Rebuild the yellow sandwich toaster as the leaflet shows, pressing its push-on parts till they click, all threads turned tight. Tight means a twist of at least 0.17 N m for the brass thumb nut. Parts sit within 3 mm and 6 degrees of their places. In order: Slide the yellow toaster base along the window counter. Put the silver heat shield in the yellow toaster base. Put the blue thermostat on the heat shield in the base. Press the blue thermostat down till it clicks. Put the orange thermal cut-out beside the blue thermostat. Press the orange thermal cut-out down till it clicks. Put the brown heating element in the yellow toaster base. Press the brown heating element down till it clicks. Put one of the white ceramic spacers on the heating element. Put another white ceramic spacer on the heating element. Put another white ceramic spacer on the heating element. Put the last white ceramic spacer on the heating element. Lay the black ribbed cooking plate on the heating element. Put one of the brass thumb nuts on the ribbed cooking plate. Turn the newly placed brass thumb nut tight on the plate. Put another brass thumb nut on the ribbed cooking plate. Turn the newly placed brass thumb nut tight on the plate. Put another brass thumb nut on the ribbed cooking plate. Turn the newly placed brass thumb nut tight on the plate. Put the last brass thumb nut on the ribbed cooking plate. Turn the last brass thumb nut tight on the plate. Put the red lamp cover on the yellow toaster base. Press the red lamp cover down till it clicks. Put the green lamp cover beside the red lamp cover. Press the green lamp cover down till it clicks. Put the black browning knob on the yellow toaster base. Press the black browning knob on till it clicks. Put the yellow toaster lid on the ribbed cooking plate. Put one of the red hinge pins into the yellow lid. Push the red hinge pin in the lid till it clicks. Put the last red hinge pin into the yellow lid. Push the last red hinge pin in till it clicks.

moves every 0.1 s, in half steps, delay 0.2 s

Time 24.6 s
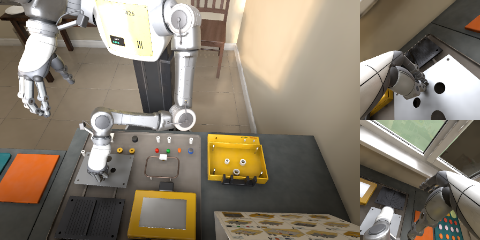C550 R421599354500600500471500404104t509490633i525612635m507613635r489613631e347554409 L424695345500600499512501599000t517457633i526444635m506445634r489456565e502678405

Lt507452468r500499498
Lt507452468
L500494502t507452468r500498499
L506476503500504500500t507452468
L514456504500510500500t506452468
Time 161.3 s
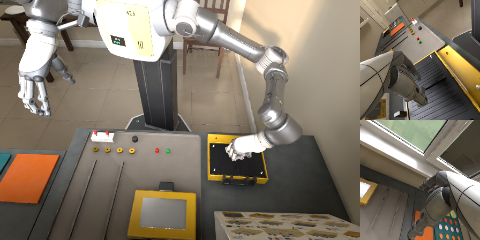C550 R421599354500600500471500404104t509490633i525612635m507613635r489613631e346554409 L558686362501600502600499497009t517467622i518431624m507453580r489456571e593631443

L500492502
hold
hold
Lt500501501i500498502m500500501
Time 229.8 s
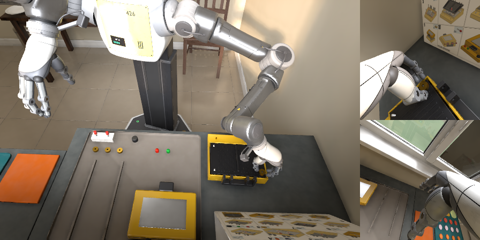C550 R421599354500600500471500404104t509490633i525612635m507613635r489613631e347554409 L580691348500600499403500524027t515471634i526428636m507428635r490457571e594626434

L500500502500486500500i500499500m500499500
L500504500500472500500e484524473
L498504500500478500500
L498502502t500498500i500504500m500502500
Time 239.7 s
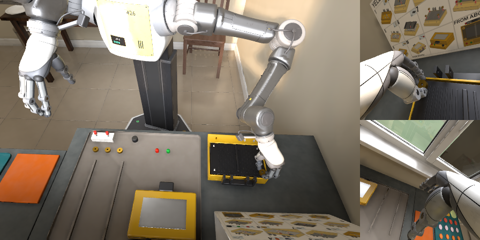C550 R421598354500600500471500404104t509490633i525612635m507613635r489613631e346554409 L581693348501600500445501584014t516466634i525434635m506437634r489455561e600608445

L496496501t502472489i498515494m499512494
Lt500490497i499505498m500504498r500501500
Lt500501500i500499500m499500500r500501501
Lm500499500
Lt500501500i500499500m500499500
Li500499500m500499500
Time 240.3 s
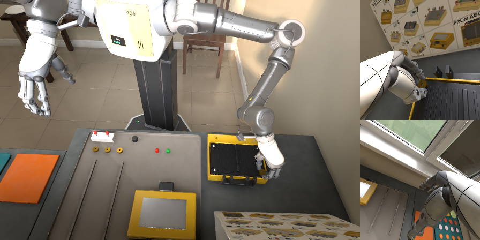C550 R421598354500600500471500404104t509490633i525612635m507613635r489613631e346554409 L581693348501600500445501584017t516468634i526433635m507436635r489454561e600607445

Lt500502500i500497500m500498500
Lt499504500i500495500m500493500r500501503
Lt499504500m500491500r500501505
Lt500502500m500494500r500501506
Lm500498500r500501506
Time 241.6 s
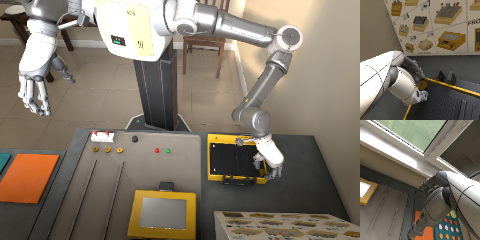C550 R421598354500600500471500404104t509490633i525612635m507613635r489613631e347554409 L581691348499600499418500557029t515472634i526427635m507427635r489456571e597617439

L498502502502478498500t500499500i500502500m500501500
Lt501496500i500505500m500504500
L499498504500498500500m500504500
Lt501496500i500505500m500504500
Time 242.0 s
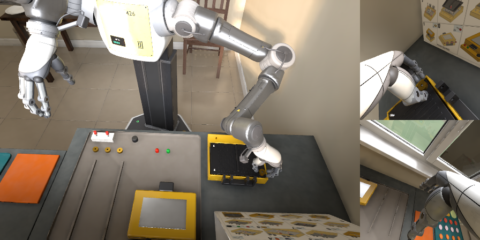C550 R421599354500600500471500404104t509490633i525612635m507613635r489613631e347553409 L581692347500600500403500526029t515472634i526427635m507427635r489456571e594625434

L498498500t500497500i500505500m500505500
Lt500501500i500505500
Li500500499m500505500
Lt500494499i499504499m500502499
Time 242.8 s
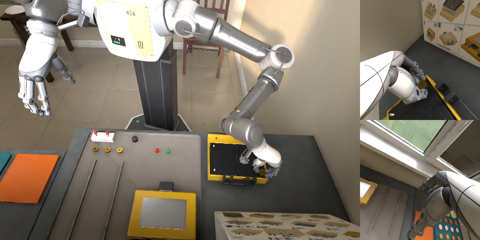C550 R421599354500600500471500404104t509490633i525612635m507613635r489613631e347554409 L580693347500600500403500525017t516467634i526434635m507435635r489456570e594626433

L500496502500522500500t503470488i497519493m500515493r500500497
L499496504500528500500t503467485i497520492m500516492r500500497
L499496504500528500500t503466485r500499497e512470514
L500496502500528500500t504464484i496520492m500516492r500499497
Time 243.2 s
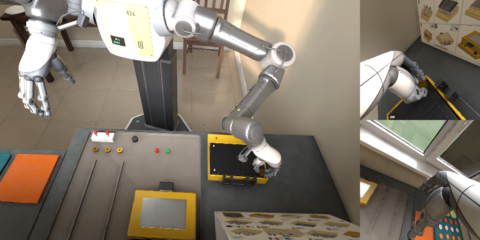C550 R421599354500600500471500404104t509490633i525612635m507613635r489613631e346554409 L580693347500600500406500533014t516466634i525435635m506436635r489456566e595624435

L500496502498526500500t503465484r500499497
L500496502498518500500t503464484
Lt503464483r500499498
Lt503464483i497521491
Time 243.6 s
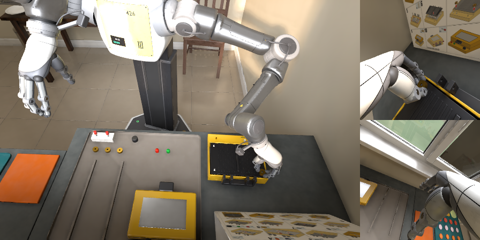C550 R421598354500600500471500404104t509490633i525612635m507613635r489613631e346554409 L580693347500600500414500551014t516466634i525435635m506436635r489455562e597618438

L500496502500500500500t503464483r500499499
Lt503464484
L500496502500502500500t503465484i494519492m499517491
L500496502500512500500t503464483
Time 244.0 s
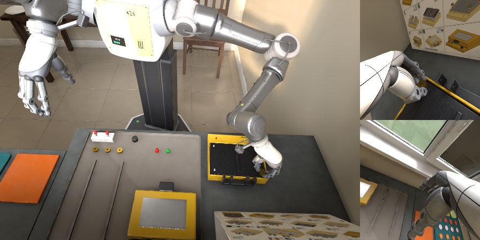C550 R421598354500600500471500404104t509490633i525612635m507613635r489613631e347554409 L580693348500600500416500554013t516465634i528437635m507436635r489454560e597617439

L500496502500522500500t503464483i495519492
L500496502500526500500t503464484
L500496502500524500500t503464484
L500496502500516500500t503464484
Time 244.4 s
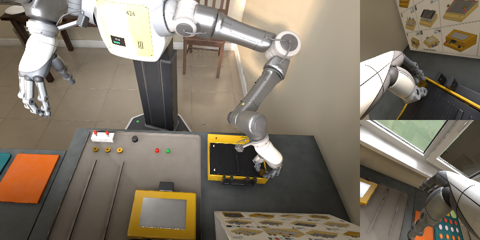C550 R421599354500600500471500404104t509490633i525612635m507613635r489613631e347554409 L580693347500600500420500560014t516466634i526436635m507436635r489454560e598615440

Lt503464484
Lt503464484
Lt503464483
L498496502498504500500t503464483m498516492
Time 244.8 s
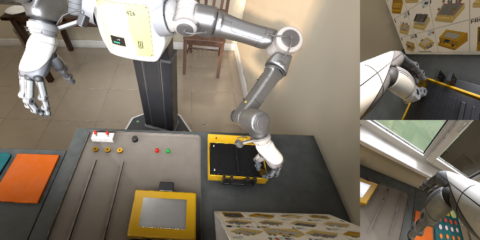C550 R421598354500600500471500404104t509490633i525612635m507613635r489613631e347554409 L580693348500600500427500569013t516466634i528436635m507436635r489454560e599613442

L498496502498514500500t503464483
L500496502500524500500t503464484e505476507
L502496502500528500500t503465484m501516492
L502496502500526500500t503465484
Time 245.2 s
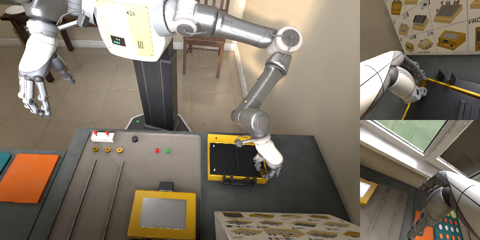C550 R421599354500600500471500404104t509490633i525612635m507613635r489613631e347554409 L580693348500600500430500572012t516465634i527437635m505437635r489454560e599612443

L502496502500518500500t503465484
Lt503465484
Lt503465484i495520492
Lt503465484
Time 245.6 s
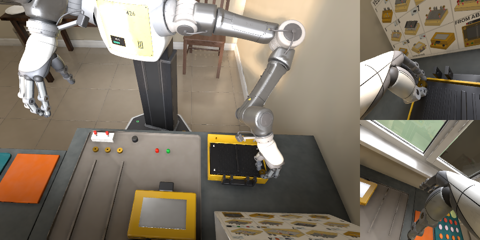C550 R421598354500600500471500404104t509490633i525612635m507613635r489613631e347554409 L580693348500600500443500582012t516465634i527437635m505437635r489454560e600608444

Lt502473489i495515494m501512494
Lt500490497i497504498m500504498
Lt500501500i499499500m499500500
Lm499499500
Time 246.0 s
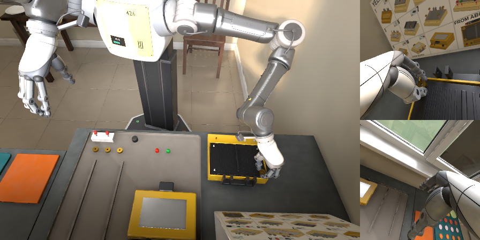C550 R421598354500600500471500404104t509490633i525612635m507613635r489613631e347554409 L580693348500600500444500583012t516465634i528437635m505437635r489454560e600607445

Li500499500m500499500
Lt500499500i500499500m500499500
Lt500501500i500497500m500497500
Lt499505500i500492500m501492500r500501503
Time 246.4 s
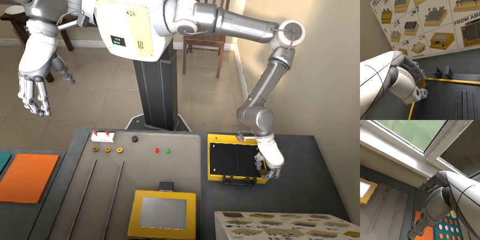C550 R421598354500600500471500404104t509490633i525612635m507613635r489613631e347554409 L580692347500600500444500583018t515468634i527434636m505435635r489454560e600607444

Lt499506499i499492499r500501506
Lt499503500i499495500m502495500r500501506
Lt500500501i499499500r500501506
Lt500498500r500501505
Lt500499500r500501504
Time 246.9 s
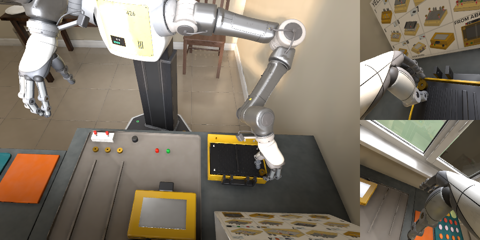C550 R421599354500600500471500404104t509490633i525612635m507613635r489613631e347554409 L581692347500600500444500583030t515474634i527427635m506427635r489455565e600607445

Li499500500
hold
L498496502500496500500
L498490502500474500500
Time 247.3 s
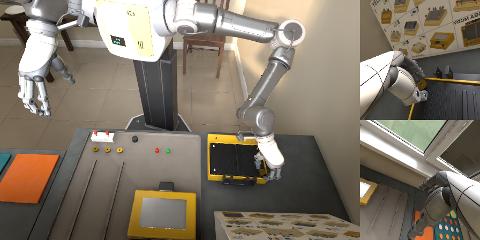C550 R421599354500600500471500404104t509490633i525612635m507613635r489613631e346554409 L581692347500600500444500583029t515472634i526427635m507427635r489456571e600607445

L498488502500448500500e492534474
L498494502500436500500e485550463
L498502502500438500500
L498504502500462500500
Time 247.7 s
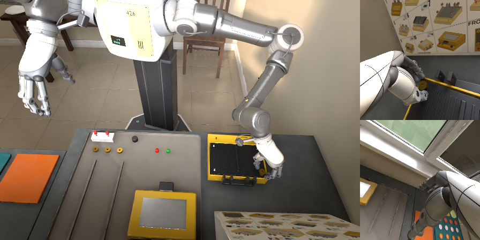C550 R421598354500600500471500404104t509490633i525612635m507613635r489613631e346554409 L580691347500600500421500562029t515472634i525427635m507427635r489456571e598613440

L498504502t500499500i500501500m500501500
L500500502500498498500t501496500i500505500m500504500
hold
Lt501496500i500505500m500504500
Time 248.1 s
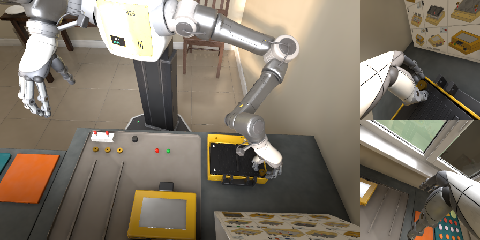C550 R421599354500600500471500404104t509490633i525612635m507613635r489613631e347553409 L580693347500600500412500548027t515471634i525428635m507428635r489456571e596619438

Lt500499500i500505500m500504500
Lt500501500i500505500m500504500
Li500501500m500504500
Lt501492498i500503499m500502499
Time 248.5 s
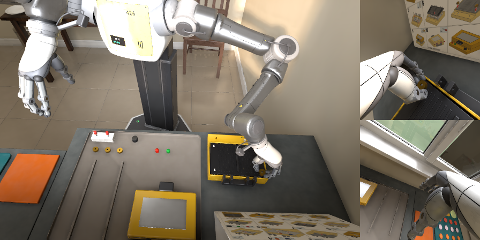C550 R421599354500600500471500404104t509490633i525612635m507613635r489613631e346553409 L580693347500600500412500547020t515470634i526434636m507434635r489456571e596619437

Lt502477493i498510496m500509496r500500498
Lt504465486i497517493m499515492r500500497
Lt504463484i497519492m499517491r500500497
L500496502500510500500t504464484i497519492m499517491r500500497
L500496502500522500500t504464484r500500497
L500496502500528500500t504464484r500500497
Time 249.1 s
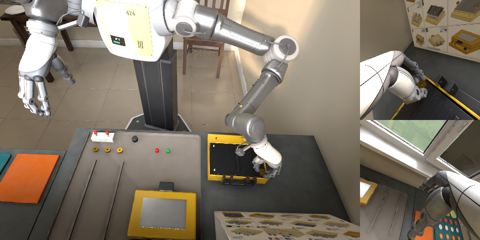C550 R421599354500600500471500404104t509490633i525612635m507613635r489613631e346554409 L580693347500600500412500548015t516466634i526435635m506435634r489456568e596619437

L498496502500530500500t504464484m499516492r500499497
L498496502498528500500t503471488i497516494m499512495r500499497e508472513
L498496502498526500500t502471489m500511495r500499497
L498496502500518500500t503468486i497519493m500512494r500499497
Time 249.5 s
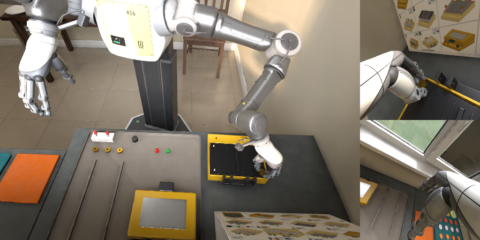C550 R421598354500600500471500404104t509490633i525612635m507613635r489613631e347554409 L580693347500600500422500563015t516466634i526435635m506436634r489456564e598614441

Lt503464484i497521492m500514493
Lt503464484r500499499
Lt503465484i495519492
Lt502473490i495513495m500511495
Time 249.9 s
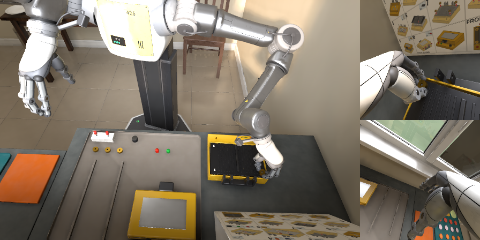C550 R421598354500600500471500404104t509490633i525612635m507613635r489613631e346554409 L580693348500600500431500572013t516466633i527436635m506436634r489454561e599611442

Lt500491497i498505498m500504498
Lt500501500i501500500m500500499
Li501500500m500499500
Li500499500
Lt500500499m500499500
Lt500502500i500497500m500498500
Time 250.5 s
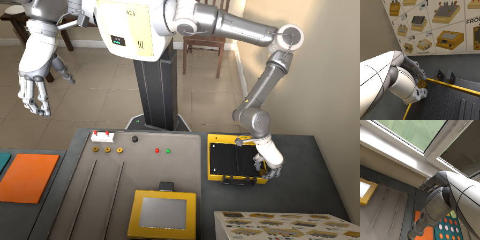C550 R421599354500600500471500404104t509490633i525612635m507613635r489613631e346554409 L580693347500600500431500572018t516468634i528434635m506434635r489454560e599610442

Lt499505500i500492500m500494500r500502503
Li499493500m501493500r500501506
Lt500502500r500501506
Li498499500r500501506
Lm500500501r500501505
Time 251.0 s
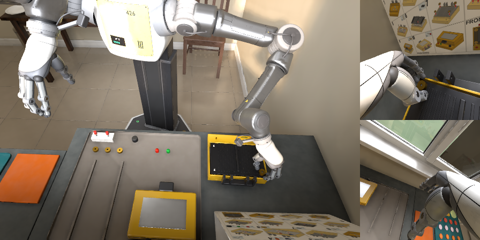C550 R421599354500600500471500404104t509490633i525612635m507613635r489613631e346554409 L580692347500600500431500572029t515472634i527427635m507427635r489455565e599610442

Lt500500501
hold
hold
L500492502500458500500r500500501
L502486502500414500500
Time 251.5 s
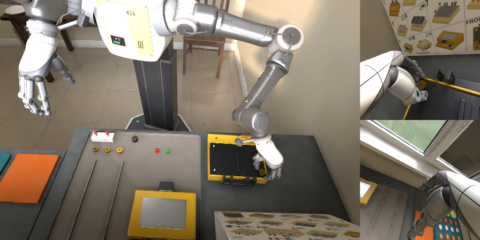C550 R421598354500600500471500404104t509490633i525612635m507613635r489613631e346554409 L580693347500600500431500572030t515472634i526427635m507427636r489456571e599610442

L498492502500398500500e465586436
L498504502500404500500e458584433
L496506501502440498500
L495502503502478498500t501497500i500501500m500503500
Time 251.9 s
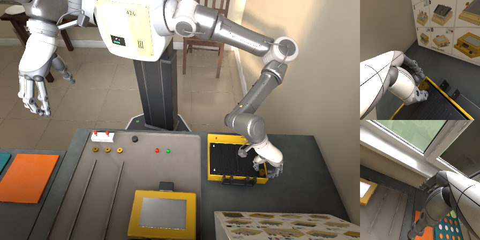C550 R421599354500600500471500404104t509490633i525612635m507613635r489613631e347553409 L581691347499600499403499522029t515472635i526427635m507427636r489456571e593626432

Lt501494500i500505500m500506500
L499498506t501494500
Lt501495500i500505500m500506500
Lt500500499i500505500m500506500
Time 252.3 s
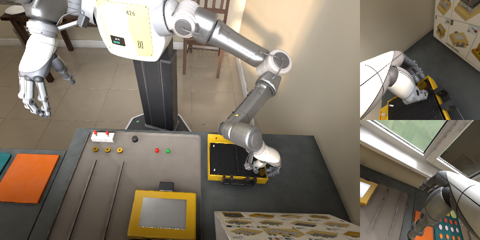C550 R421599354500600500471500404104t509490633i525612635m507613635r489613631e347553409 L580692347500600500400500505024t515470635i526428635m507430636r489456572e591629430

Li500501500m500503500
Lt502484496i499506498m500507497r500500498
Lt504469489i498512495m499512493r500500497
L498498502500502500500t505459482i497518493m499517490r500500497
